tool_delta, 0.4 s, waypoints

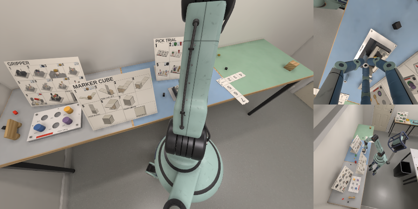R 193 598 528, -1 100 0, -30 0 95, 11, tips 0 -13 146, 11 6 146, -13 8 146. Base. Head -63 57. Camera 708, 0 84 54, 100 0 0

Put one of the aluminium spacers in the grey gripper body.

R500499543501499500489t500506497i495497498m505495497 B500500500 E500500
